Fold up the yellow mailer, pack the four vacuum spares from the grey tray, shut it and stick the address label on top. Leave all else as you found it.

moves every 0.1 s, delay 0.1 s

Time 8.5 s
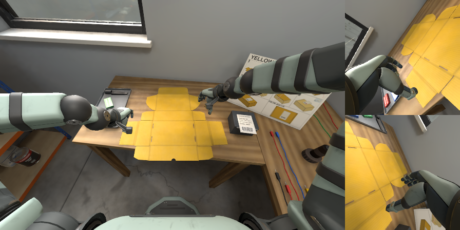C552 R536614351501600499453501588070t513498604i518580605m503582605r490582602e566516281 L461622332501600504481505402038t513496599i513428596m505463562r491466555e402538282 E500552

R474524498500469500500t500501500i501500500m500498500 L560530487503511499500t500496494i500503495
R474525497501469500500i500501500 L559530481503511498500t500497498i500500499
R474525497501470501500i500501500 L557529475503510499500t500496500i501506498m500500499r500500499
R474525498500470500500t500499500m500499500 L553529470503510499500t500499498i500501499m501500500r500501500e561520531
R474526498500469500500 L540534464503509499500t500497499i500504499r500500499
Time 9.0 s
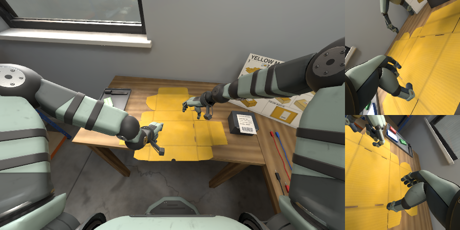C552 R522628350500600500413501550068t513500604i518580605m503580605r490580602e565529294 L490638322504600509462510408028t513489592i513433592m505463562r491466555e433544303 E500552

R474526499501469500500i500499500 L523539460502506499500t500501499i500498500m500500501r500500501
R475531499501471500500 L506537462501503500500
R477538498500474500500 L496532468i500498500
R485540498500483500500 L494520481
R493537499 L497508491
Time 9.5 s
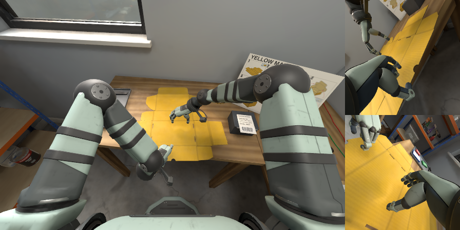C552 R511644350500600500400500506068t513499605i518579605m503580605r490580602e558545304 L495655306505599511457512411030t513490591i513431591m505463563r491466556e455557309 E500552

R499524499 L499500497
hold
hold
R500499499500500500500
hold
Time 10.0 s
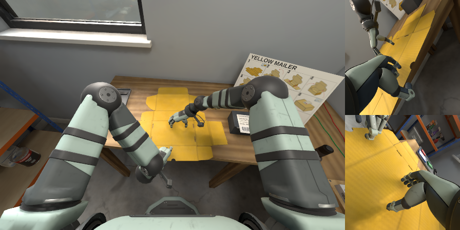C552 R510652350500600500400500503068t513499605i518579605m503580605r490580602e557554308 L495656306505599511457512411030t513490591i513431591m505463563r491466556e457559309 E500552

hold
hold
hold
R500498498
R500498497
hold
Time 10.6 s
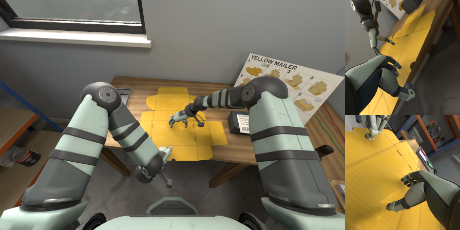C552 R510652350500600500400500503068t513499605i518579605m503580605r490580602e557554307 L495656306505599511457512410030t513490591i513431591m505463563r491466556e457559309 E500552

hold
hold
R500501499
R500505499
R500508499
R499509499
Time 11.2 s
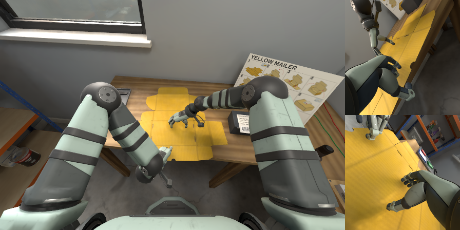C552 R511653350500600500400500503068t513499605i518579605m503580605r490580602e557555308 L495656306505599511457512411030t513490591i513431591m505463563r491466556e457559309 E500552

R500509499
R500511499
R501512499t499502500
Rm499502501
Rt499503500m499503501
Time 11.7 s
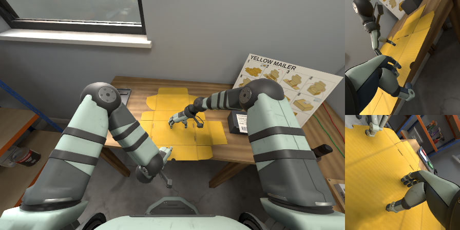C552 R510654351499600501400499503069t513497604i518579605m504578605r490580602e556557310 L495656306505599511457512411030t513490591i513431591m505463563r491466556e457559310 E500552

Rt499504500i500501500
Rm499504501
R505512498
R511512498t498505501i499501500
R517512498m498503502
R522513499
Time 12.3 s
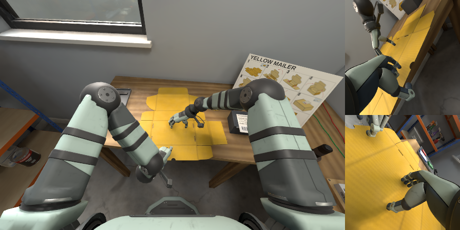C552 R512654351500600501400500503067t513502604i518580605m504583605r490580602e558556309 L495656307505599511457512410030t513490591i513431591m505463563r491466556e457559310 E500552

R521514499t498498500i500499500m499498501
R516514498t497491500m500496501
R508514498t496484500m500494500
R498514498t496479499m501493500
R494515498t496476498m501493500
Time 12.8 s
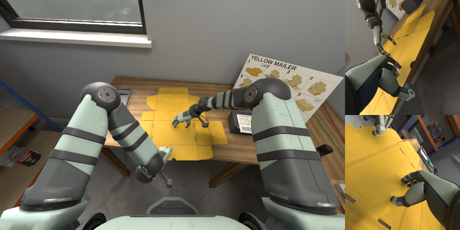C552 R515654351500600501400500503055t514514605i517579605m502583606r490580602e559556309 L495656307505599511457512411030t513490591i513431591m505463563r491466556e457559310 E500552

Rt496477497m501496500
Rt496480496
R506514498t496483496m501504500
Rt500499499m500503501
Rt501505501m500503502 L499501500502500499500
